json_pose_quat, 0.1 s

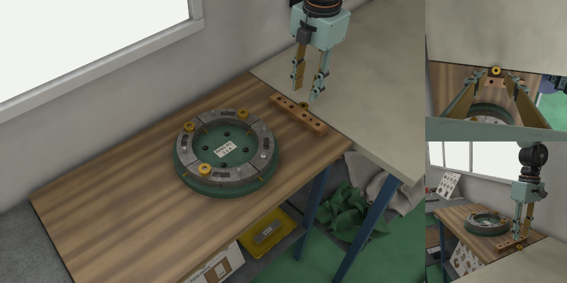R -152 -682 905, 1 1 -100, 4 100 1, 52. Base. Camera 554 -224 1585, -41 -53 -74, -76 65 -5
{"arm": {"position": [-0.152, -0.682, 0.905], "rotation": [0.006, 0.020, 1.000, 0.004], "gripper": 0.052}, "base": [0.000, 0.000, 0.000]}

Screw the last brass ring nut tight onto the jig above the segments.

{"arm": {"position": [-0.156, -0.682, 0.884], "rotation": [0.000, 0.001, 1.000, -0.001]}}
